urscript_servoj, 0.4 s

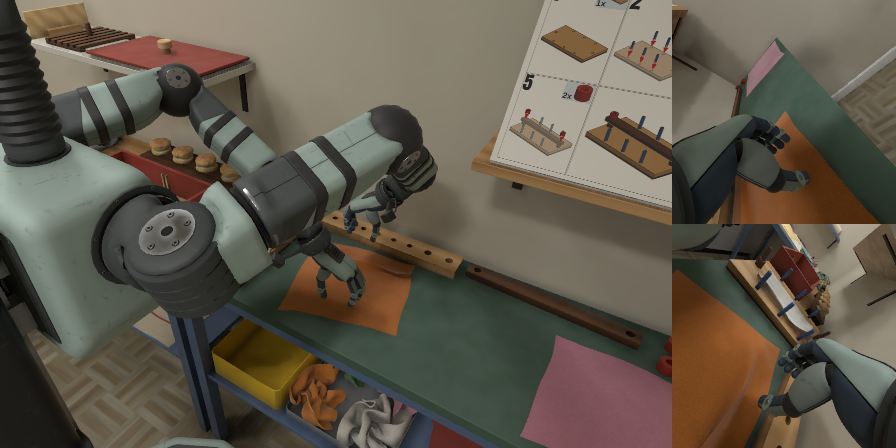R joints 109 20 19 68 -18 -47 -89, 567 -156 84, 1 0 -100, 0 100 0, 45, tips 13 10 104, 18 68 105, 3 68 105, -11 69 102. L joints 103 -15 51 85 16 3 -59, 399 -203 46, -1 0 -100, -26 97 0, 45, tips 13 -11 105, 18 -68 105, 3 -68 105, -10 -69 102. Torso joints 722. Base. Camera -155 -554 694, 68 44 -58, 55 -83 2
servoj([1.8939, 0.3516, 0.3350, 1.1951, -0.3056, -0.8127, -1.5592]) # right
rq_move(112) # right
set_thumb([0.013, 0.010, 0.104]) # right
set_index([0.018, 0.068, 0.105]) # right
set_middle([0.003, 0.068, 0.105]) # right
set_ring([-0.011, 0.069, 0.102]) # right
servoj([1.7922, -0.2705, 0.8926, 1.4885, 0.2827, 0.0523, -1.0306]) # left
rq_move(114) # left
set_thumb([0.013, -0.011, 0.105]) # left
set_index([0.018, -0.068, 0.105]) # left
set_middle([0.003, -0.068, 0.105]) # left
set_ring([-0.010, -0.069, 0.102]) # left
set_torso([0.722])
set_base([0.000, 0.000, 0.0000])

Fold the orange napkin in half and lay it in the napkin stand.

servoj([1.8948, 0.3521, 0.3348, 1.1958, -0.3057, -0.8132, -1.5590]) # right
rq_move(113) # right
set_index([0.018, 0.067, 0.105]) # right
servoj([1.7358, -0.2722, 0.9005, 1.4554, 0.2980, 0.0688, -1.0735]) # left
rq_move(112) # left
set_thumb([0.013, -0.010, 0.104]) # left
set_base([0.000, 0.000, 0.0002])
